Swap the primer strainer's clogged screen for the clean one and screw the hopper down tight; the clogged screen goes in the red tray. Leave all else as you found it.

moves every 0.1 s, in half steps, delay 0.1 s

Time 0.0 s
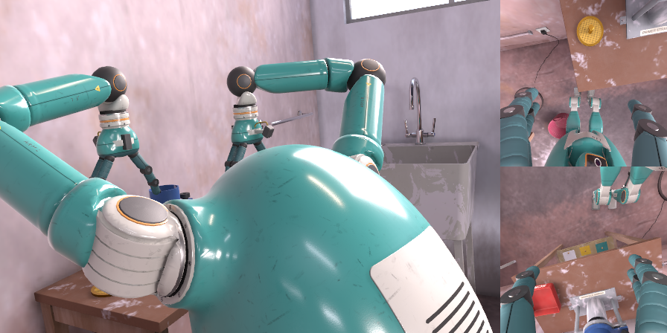C510 R495561520501600500432500427126t500425646i512574647m488574647e568508526 L427556481501600501568499573126t500575645i512426647m488426647e393512416

hold
R500494500 L500492500e497506505
R501478498502500501500e504472488 L501476498502500501500e494508511
R501460498e507450481 L501458498e496500512
R501446498e507440479 L503446499502500501500e501488512
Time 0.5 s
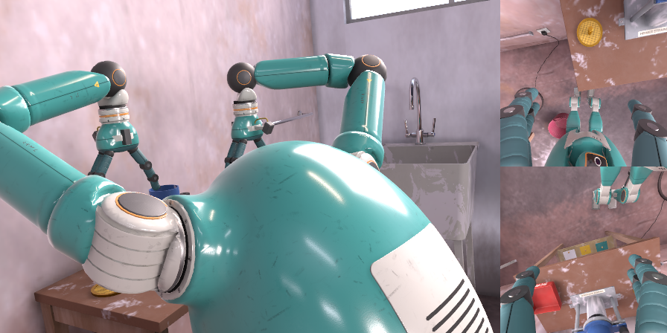C510 R495558520500600500432501427126t500425646i512574647m488574647e569506525 L427552481500600501568499573126t500575645i512426647m488426647e393513417

R501450498500500500500e504440479 L503450499e506480510
R500460500e503442481 L500460500e506478505
R499462502e503442481 L499464502e507478504
R499470502e499440479 L499472502e508482502
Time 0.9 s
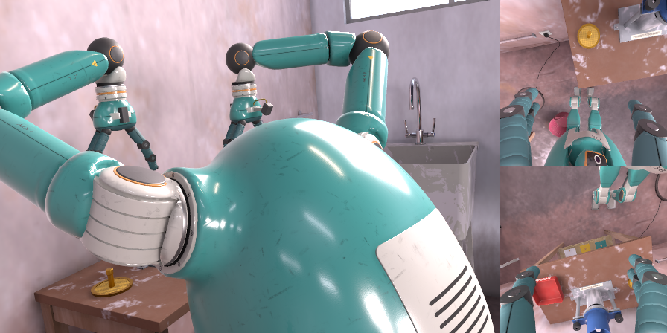C510 R495548520500600501432501427126t500425646i512574647m488574647e569493520 L427542481500600502568499573126t500575645i512426647m488426647e394509419

R499490502498500499500e495450484 L497492501498500499500e505494503
R496504503e494476495 L496506503e500508504
Re496498503 L498508504498500499500
R500502500500500500500
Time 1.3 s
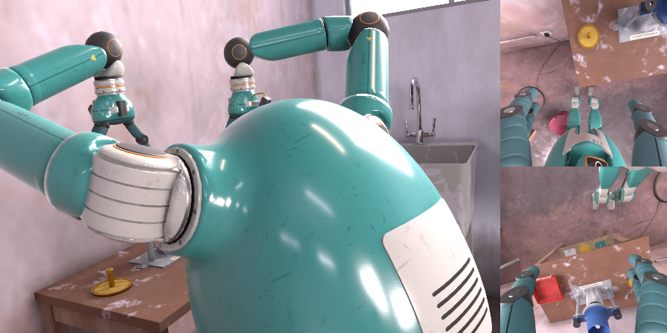C510 R495545520501600500432500427126t500425646i512574647m488574647e569483517 L427540481501600501568499573126t500575645i512426647m488426647e394507419

hold
E500515
hold
hold
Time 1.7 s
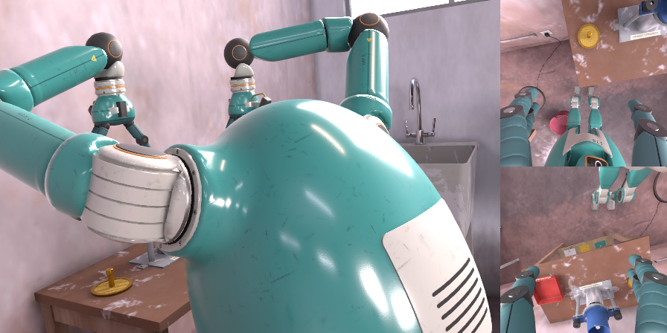C510 R495545520501600500432500427126t500425646i512574647m488574647e569483518 L427540481500600501568499573126t500575645i512426647m488426647e394508419

hold
R500498500
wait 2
B500499500
B502496501
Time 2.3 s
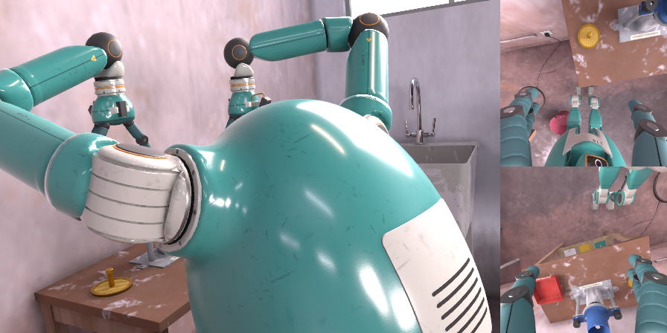C510 R495545520501600500432500427126t500425646i512574647m488574647e569483518 L427540481500600501568499573126t500575645i512426647m488426647e394507419

B503493503
B505489504
B506485505
B508482506
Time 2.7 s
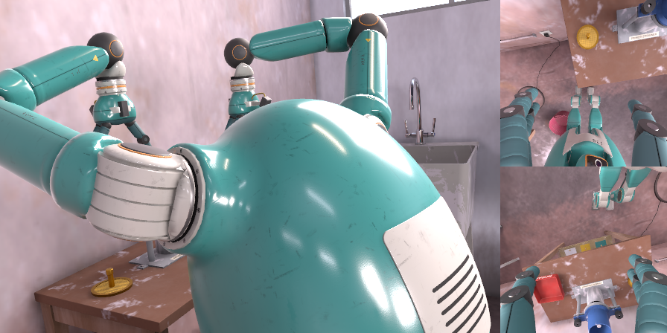C510 R495545523501600500432500427126t500425646i512574647m488574647e569483521 L427540483500600501567499574126t500575645i512426647m488426647e395507421

L502500501 B509479507
B510475508
B511473509
B512470510
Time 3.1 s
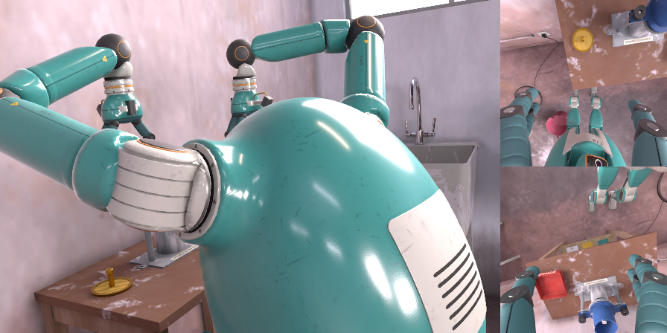C510 R496545532501600500434500425126t500425646i512574647m488574647e570483531 L429540491500600501566499575126t500575645i512426647m488426647e399507428

B513468511
B515467512
B515465512
B515463512
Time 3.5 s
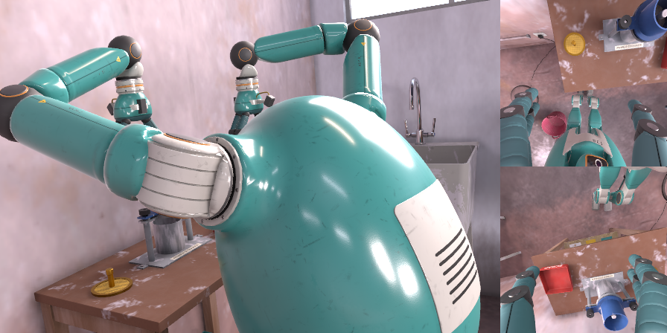C510 R498545545501600500436500423126t500425646i512574647m488574647e571483547 L432540502500600501563499577126t500575645i512426647m488426647e403507439

B516463513
B516462513
B516462513
B516462513
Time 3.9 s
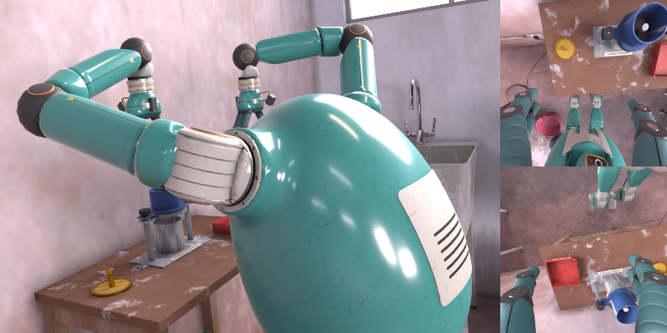C510 R499545559501600500439500421126t500425646i512574647m488574647e572483566 L435540514500600501561499580126t500575645i512426647m488426647e409507451

B516463513
B516464512
B515465512
B514466511
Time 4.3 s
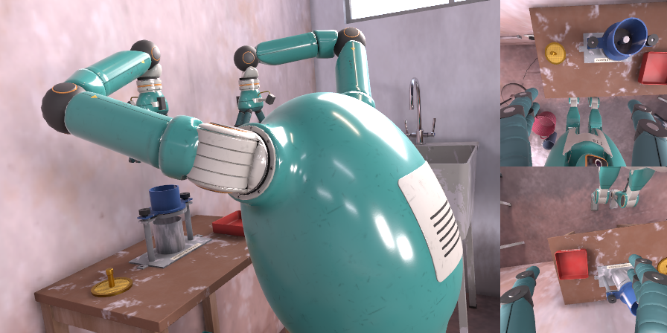C510 R499545578501600500442500418126t500425646i512574647m488574647e572483585 L437540530500600501557499582126t500575645i512426647m488426647e413507464

B513468511
B513470510
B512473509
B510476508
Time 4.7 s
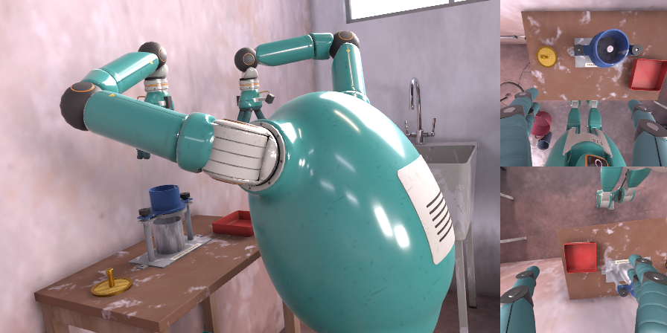C510 R499545592501600500445500416126t500425646i512574647m488574647e571483602 L438540542500600501554499584126t500575645i512426647m488426647e417507475

B509479508
B508482507
B506485505
B504489503
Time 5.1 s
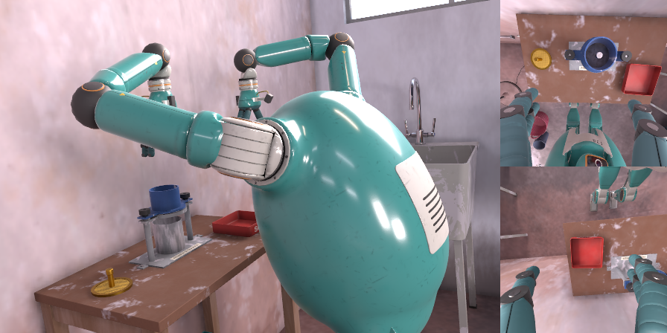C510 R498545601501600500447500415126t500425646i512574647m488574647e570483613 L439540550500600501552499585126t500575645i512426647m488426647e419507482

B503492502
hold
hold
hold
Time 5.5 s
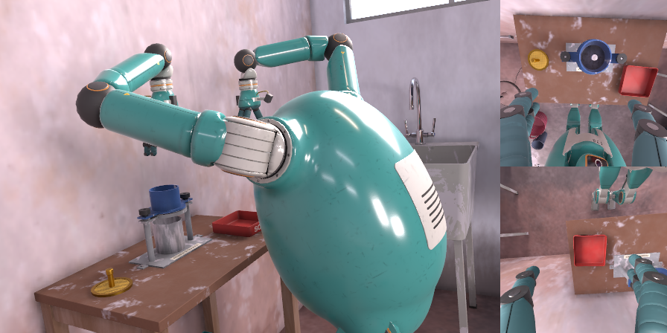C510 R498545605501600500448500415126t500425646i512574647m488574647e570483617 L439540553500600501552499586126t500575645i512426647m488426647e420507486

hold
hold
hold
E508506
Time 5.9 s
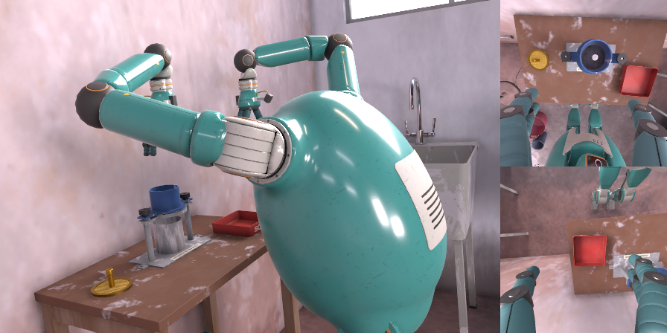C510 R498545604501600500448500415126t500425646i512574647m488574647e570483617 L439540552500600501552499586126t500575645i512426647m488426647e420507485

E530523
E556544
E572556
E566552
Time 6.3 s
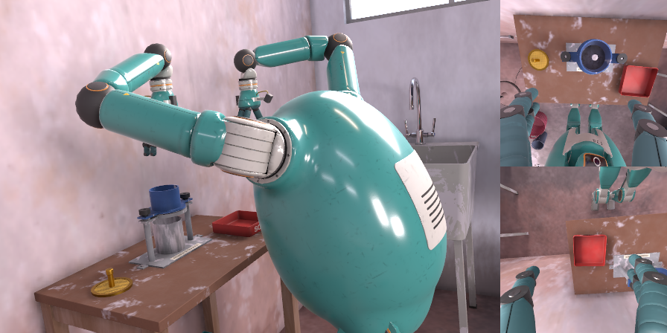C510 R498545604501600500448500415126t500425646i512574647m488574647e570483617 L439540553500600501552499586126t500575645i512426647m488426647e420507485

E543533
hold
hold
hold
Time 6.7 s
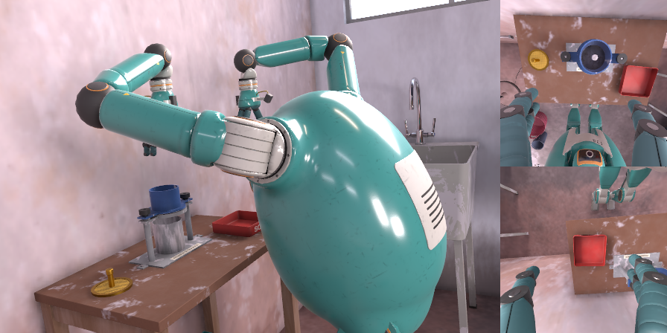C510 R498545604501600500448500415126t500425646i512574647m488574647e570483617 L439540553500600501552499586126t500575645i512426647m488426647e420507485

hold
hold
hold
Rt500506500i500494500m500494500 L492510498500492500500t500494500i500506500m500506500e499494491
Rt500512500i500488500m500488500 L482520497500484500500t500488500i500512500m500512500e498488482
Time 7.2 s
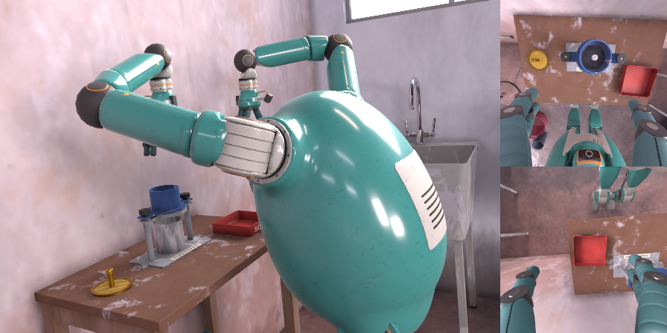C510 R498545605501600500448500415126t500425646i512573647m488573647e570483617 L439540553500600501551499586126t500575645i512426647m488426647e420507485

Rt500511500i500489500m500489500 L474530495500476500500t500488500i500512500m500512500e498486478
Rt500509499i500490499m500490499 L468538494500470500500t500490500i500511500m500511500e496492479
Rt500507500i500489500m500489500 L464542494500466500500t500493500i500511500m500511500e493504476
Rt500506500i500489500m500489500 L462544495500466500500t500495500i500511500m500511500e490514480
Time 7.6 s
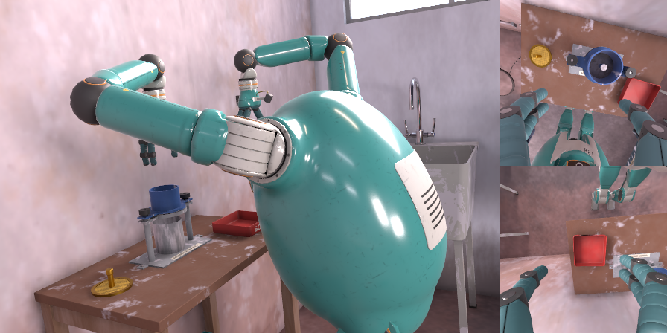C510 R498545604501600500448500415103t500439646i512559647m488559647e570483617 L433547552500600500533500594102t500561646i512441647m488441647e419505481

Rt500506500i500488500m500488500 L462544495500466500500t500495500i500511500m500511500
Rt500507500i500489500m500489500 L461546494500464500500t500494500i500511500m500511500
Rt500507500i500489500m500489500 L464542494500466500500t500492500i500511500m500511500
Rt500508500i500488500m500488500 L466542495500468500500t500492500i500511500m500511500
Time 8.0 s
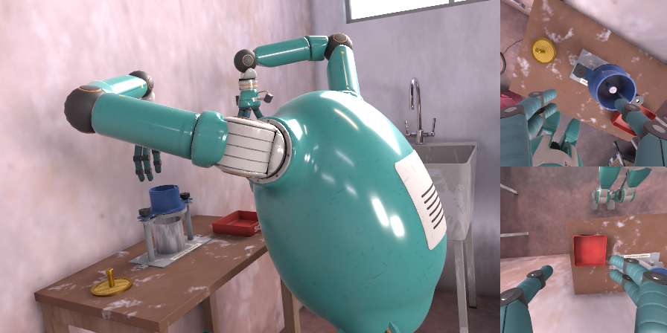C510 R498545605501600500448500415082t500447646i512545647m488545647e570483617 L424557550500600500507500600082t500554646i512454647m488454647e417509477

Rt500508500i500488500m500488500 L470534497500472500500t500491500i500512500m500512500
Rt500509500i500489500m500489500 L476526496500478500500t500491500i500512500m500512500
Rt500509500i500495500m500495500 L485516498501486502500t500491500i500505500m500505500
Rt500509500i500496500m500496500 L492510498500492500500t500491500i500505500m500505500
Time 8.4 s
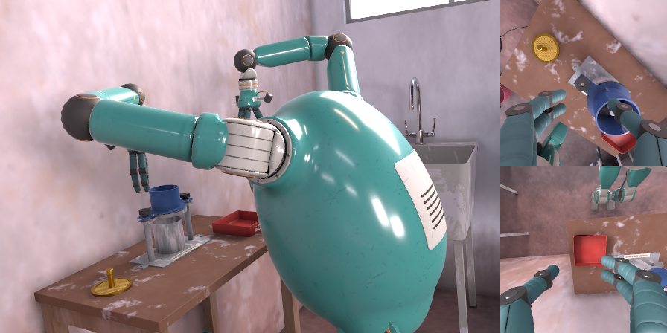C510 R498545605501600500448500415059t500456646i512532647m488532647e570483617 L418564549500600500488500599058t500543646i512468647m488468647e415513475

Rt500512500 L496506500500496500500t500489500
Rt500503499i500495499m500495499 L497504499t500497499i500505499m500505499
Rt500513497i500488497m500488497 Lt500487497i500512497m500512497
Rt500503500i500498500m500498500 Lt500497499i500502499m500502499
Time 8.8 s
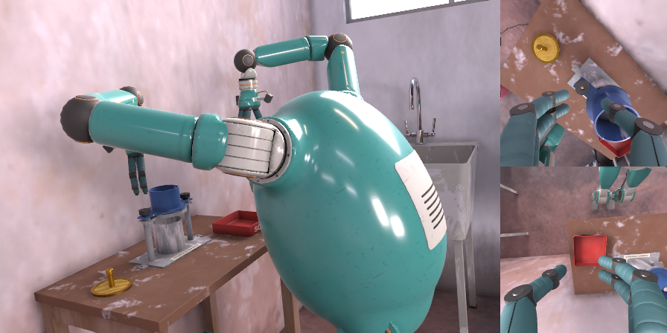C510 R498545605501600500448500415045t500466645i512528646m488528646e570483617 L417565549500600500485500599045t500534646i512472647m488472647e415513475

Rt500513498i500493499m500493499 Lt500488498i500506499m500506499
Rt500498501i500506501m500506501 Lt500501501i500494501m500494501
Lt500502501
Rt500495501 Li500494501m500494501
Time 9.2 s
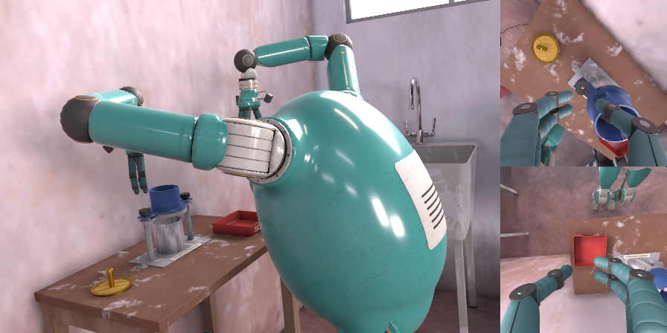C510 R498545604501600500448500415031t500475644i512523646m488523646e570483617 L417565549500600500485500599031t500525644i512477645m488477645e415513475

R499496506499500503500
R498492513499500506500
R499490517501502509500
R499488522500502512500e522512505
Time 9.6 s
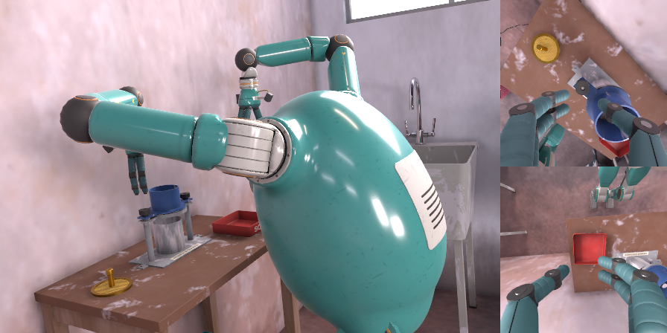C510 R497544606498600499448498415041t500470645i512529646m488529646e571484618 L417565549500600500485500599041t500530645i512471646m488471646e415513475

R498486527498500513500e528514507
R498484532498500515500e528522511 L500500500
R497482537499500517500e531528516
R496484540498500520500e530534519
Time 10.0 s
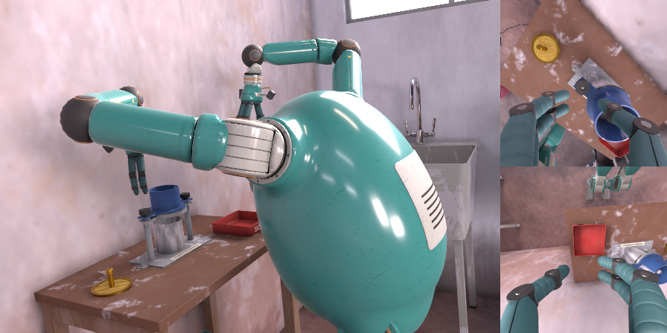C510 R497541611489599498448493415042t500470645i512529646m488529646e577488620 L417565549500600500485500599041t500530645i512471646m488471646e415513475

R495484541499500522500e530540519
R492486540498498523500e525546522
R489488540498496523500e520552525
R486490539498494523500e515554528
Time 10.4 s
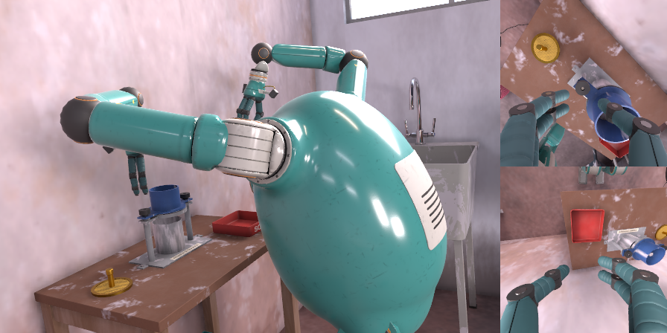C510 R495538621471596496451481415042t500470645i512529646m488529646e584497624 L417565549500600500485500599041t500530645i512471646m488471646e415514475

R480494536496494524500
R471496532496492524500e500562531
R465502526498488523500e484562531
R455498518499484522500e473564533
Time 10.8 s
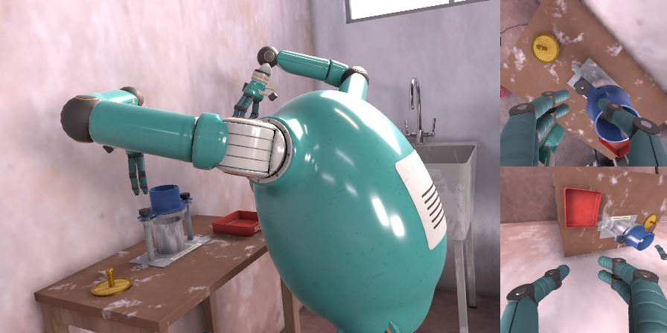C510 R489537628455589491461471413042t500470645i512529646m488529646e585510631 L417566549500600500485500599041t500530645i512471646m488471646e415513475

R445500510499482522500e461560531
R435502498501480521500
R429500487503478520500
R422496476504476518500e427538522
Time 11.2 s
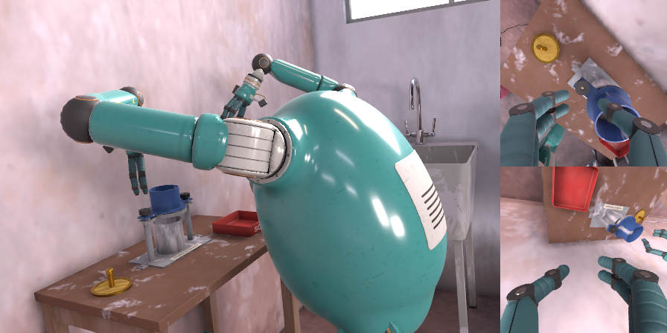C510 R476537629444581483479466408042t500470645i512529646m488529646e576523638 L417565549500600500485500599041t500530645i512471646m488471646e415514475

R418496466505474516500e421526516
R422514457505474504500e413522511
R432544450503474489500e407518506
R441564442502474480500e406512499
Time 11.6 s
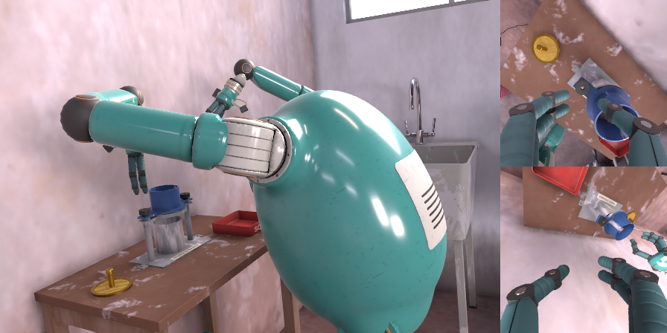C510 R458539620443578474500468405042t500470645i512529646m488529646e559530642 L417565549500600500485500599041t500530645i512471646m488471646e415513475

R448560438504474476500e409502493
R454554437509476476500e407494487
R457550435514476477500e410488480
R464548438517476478500e414482475
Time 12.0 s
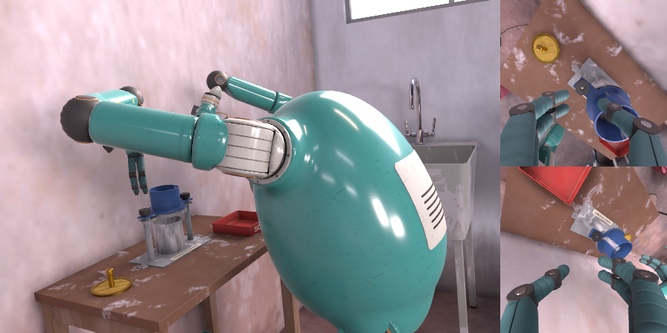C510 R448552606464588469514472405042t500470645i512529646m488529646e538531640 L417565549500600500485500599041t500530645i512471646m488471646e415513475

R471538445520478479500e424476472
R477536451520480479500e430476470
R480526456520480483500e436472469
R485524464521484485500e446474470
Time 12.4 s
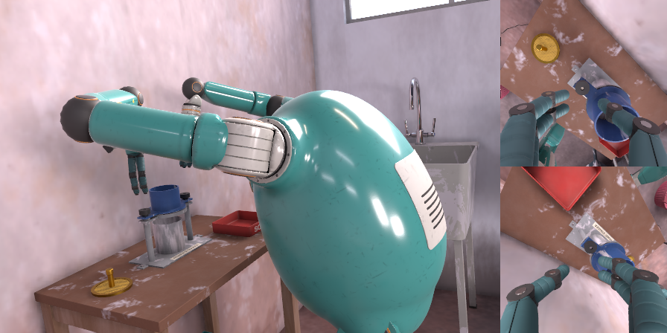C510 R442560595484596478526483405042t500470645i512529646m488529646e520527634 L417565549500600500485500599041t500530645i512471646m488471646e415513475

R488518470520486487500e456474471
R493514476519488488500e462476472
R494512483517490490500e468480475
R494508487514492492500e472482477
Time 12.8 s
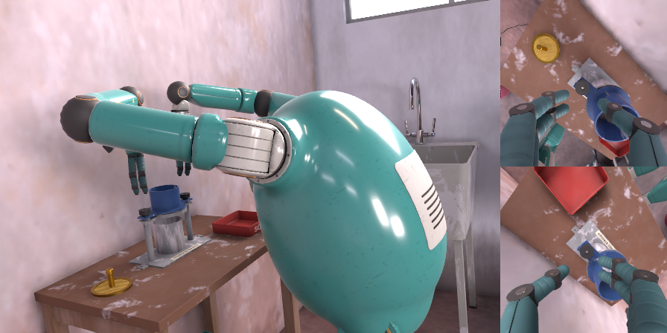C510 R440564589494599491534493406042t500470645i512529646m488529646e510521628 L417565549500600500485500599041t500530645i512471646m488471646e415513475

R496504490510494494500e480486482
R499504494507496496500e488490488
R498502497505498497500
hold
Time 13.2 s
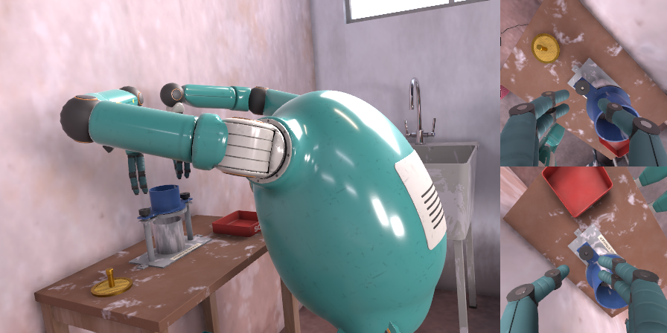C510 R439565587500600499539499408042t500470645i512529646m488529646e505518624 L417565549500600500485500599041t500530645i512471646m488471646e415513475

R500500500
hold
hold
R503516498 L499516498
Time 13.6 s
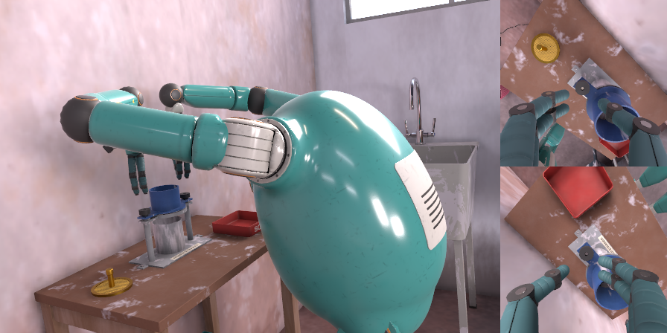C510 R439565587500600500539500408042t500470645i512529646m488529646e505518623 L417565549500600500485500599041t500530645i512471646m488471646e415513475

R507536496499500503500 L498536497498498501500
R508550498 L497550495
R506554499 L499552498
R503548498 L497546499
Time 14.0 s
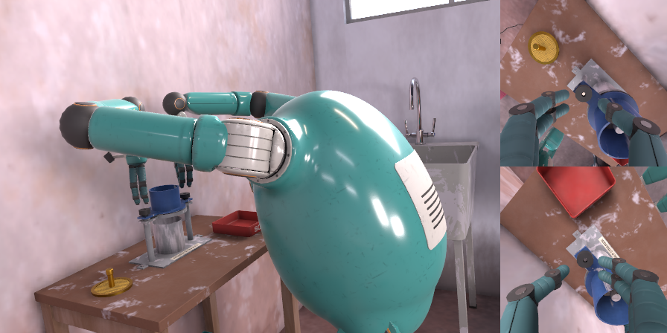C510 R441573587499600500539500408042t500470645i512529646m488529646e506521625 L417573548500600499484501599041t500530645i512471646m488471646e414516474

R502538499 L500536500
R500526500 L500524500
R500516500 L500516500
R500506500
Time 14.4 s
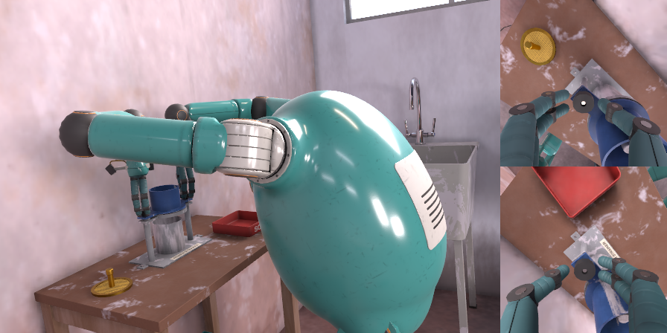C510 R441581587499600500539500408042t500470645i512529646m488529646e506526626 L417580548500600499484501599041t500530645i512471646m488471646e414521474

L500502500
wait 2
Rt500508500i500492500m500492500 Lt500492500i500508500m500508500
Rt500511500i500489500m500489500 Lt500488500i500512500m500512500
Rt500511500i500489500m500489500 Lt500492500i500508500m500508500
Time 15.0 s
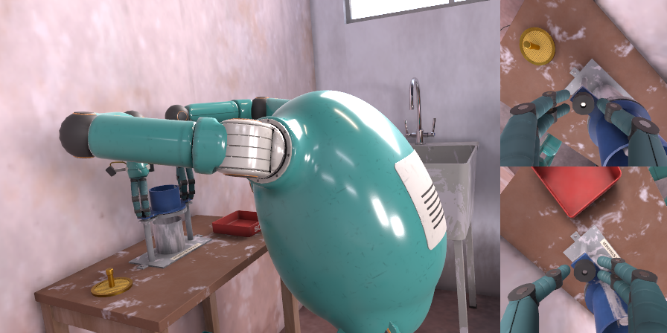C510 R441581586499600500539500408039t500472645i512528646m488528646e506526626 L417581548500600499484500599039t500528645i512472646m488472646e413521474

Rt500507498i500494499m500494499 Lt500493498i500505499m500505499
Rt500517493i500489496m500488496 Lt500483492i500511495m500511495
Rt500527486i500480492m500479491 Lt500472485i500519491m500520491
R500500500500492500500i500482492 L501500497500488500500t500471485i500520491m500521491
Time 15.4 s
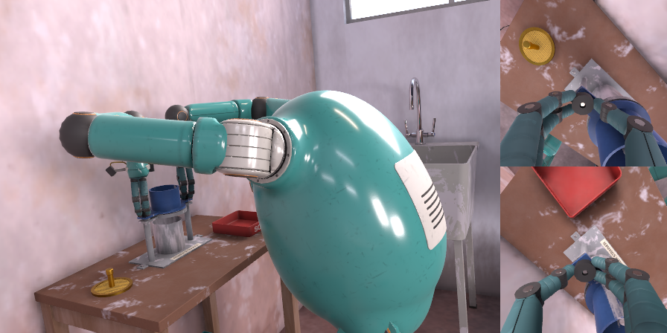C510 R441581587499600500539500408023t500479645i512519646m488521646e506526626 L417581549500600500484500599023t500521645i512481646m488481646e413521475

R499498498500474500500t500522491i500484495m500482494 L501498497500464500500t500470485i500522491m500522491
R501498497502458499500t500521491 L501498497500442500500
R502498499503448501500e500496500 L501498497500428500500
R502500499501440502500 L501498497500416500500e502486499
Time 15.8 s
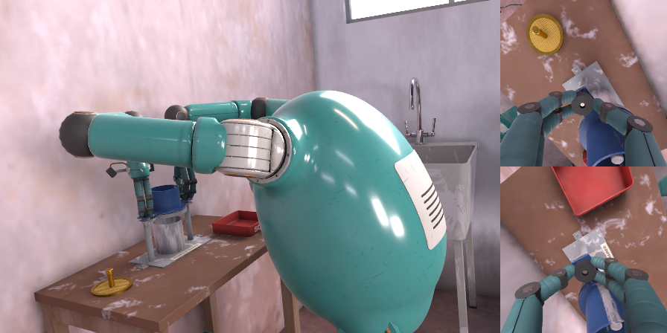C510 R441581587500600500555500416022t500480645i512518646m488520646e506527626 L417581549500600500461500592021t500520644i512482645m488482645e413521474

R502500499501434502500 L501498497500408500500
R502498499500448500500t500525488i500483493m500481492 L502498499500426500500
R502500499500474500500t500527486i500482492m500479491 L502498499500464500500
Rt500530485i500480491m500477490
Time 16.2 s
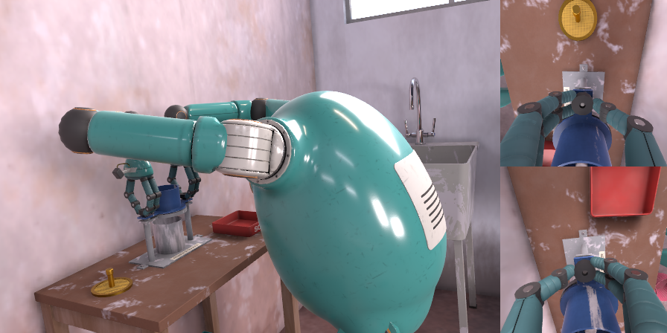C510 R441581587500600499586500449021t500480645i512518646m488519646e506527626 L417581548501600500414501551021t500520644i512481645m488482645e414519474

hold
Rm500477490
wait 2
Rt500516494i500490496m500488496 Lt500484494i500512496m500511496
Rt500501500i500499500m500499500 Lt500501500i500501500m500501500
Rt500499500i500501500m500501500 Lt500501500i500499500m500499500
Rt500498500i500502500m500503500 Lt500501500i500498500m500498500
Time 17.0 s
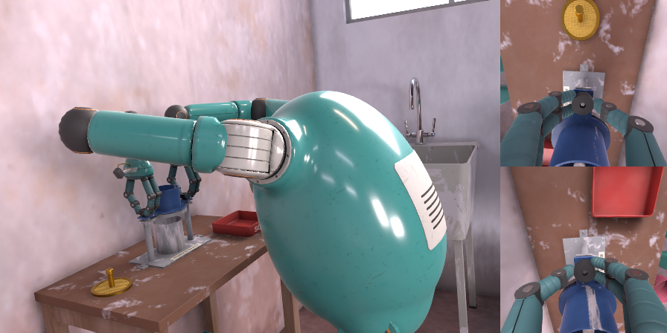C510 R441581587500600499586500450024t500478645i512518646m488520646e506527626 L417581548501600500414501550024t500522645i512481646m488481646e414519474

R502500499t500499499i500502500
hold
Lt500499499
hold
L500498500
R500498500
R491498489 L499498514
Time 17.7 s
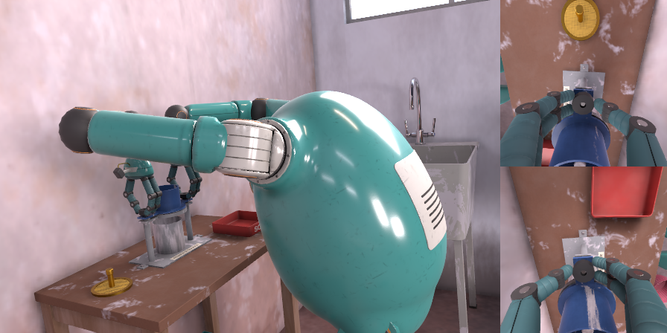C510 R441581586500600499586500449029t500476645i512520646m488523646e506527626 L417581548501600500414501550027t500523644i512479646m488479646e414519474

R477498470 L499498540
R475498482t500501500 L507498542
R482500525 L519500516i500507498
R500500554e522494517 L521500480i500509498
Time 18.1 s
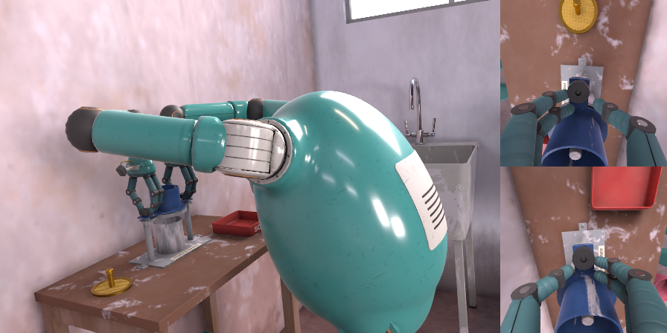C510 R438581582500600499586500450029t500476645i512523646m488523646e502527623 L417581553501600499414501550030t500522644i512472647m488479646e415519480

R518500559i500490497 L511500453
R529502543i500486497 L495500447t500501501i500500501m500498501
R532504518503500501500i500492498m500487498 L480504444i500498501
R525502480i500499500m500487497 L472504458t500491499
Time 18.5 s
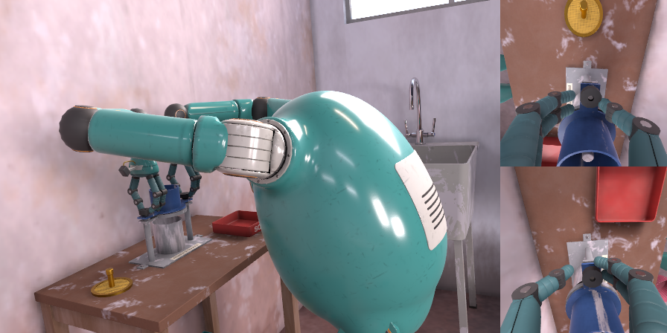C510 R440581591500600499586499449034t500477645i512523646m488533648e508526627 L420580549500600501414499551033t500530646i512480645m488479646e414518473

R513498449 L469500488t500490498i500498500
R498498443t500499500i500504501m500500501 L474498523t500496499
R481500446i500504501m500503501 L488500550t500501500m500499500
R474502457t500508499 L504500556i500499501
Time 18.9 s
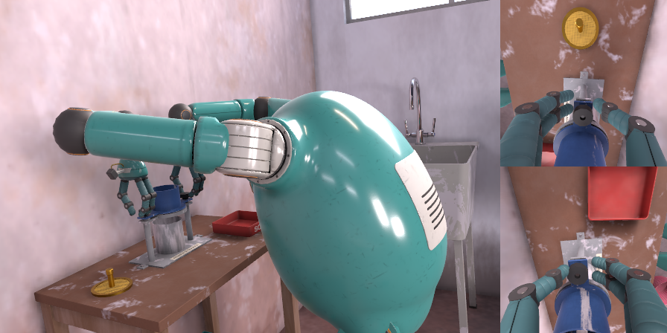C510 R444581586499600501586501449032t500471646i512519645m488519645e507526626 L414580543500600500414500550028t500523645i512478646m488478646e413519470

R469500488t500509498m500502500 L518500552m500507499
R474500526t500504499 L527500540m500510498
R486502553t500500501e512496509 L530502514i500510498m500505499
R503502559t500498501e526494519 L523500481501498502500i500510498m500501500
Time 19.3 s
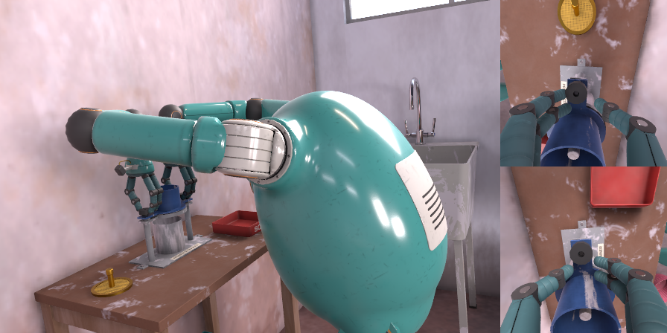C510 R438581580500600500586500450029t500476645i512523646m488523646e501527622 L417580553501600499414501551035t500524645i512468648m488475647e415520480

R519500557m500501500 L513500452i500505498
R528504542i500490499 L496502444i500501500m500499500
R531504516m500490499 L478504445i500498501m500499500
R525502480i500499500m500489499 L473504460t500491499i500498501
